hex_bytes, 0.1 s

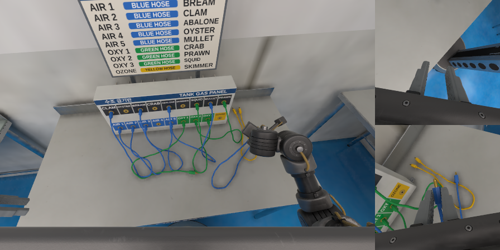R 280 589 386, 27 72 64, 80 21 -57, 14. L -491 554 98, 54 84 9, 59 -30 -75, 30. Base. Head 0 54. Camera 790, 0 81 58, 100 0 0

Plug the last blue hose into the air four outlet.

7FE7F6802800800800FFF800800800800800800BB280080088C800800
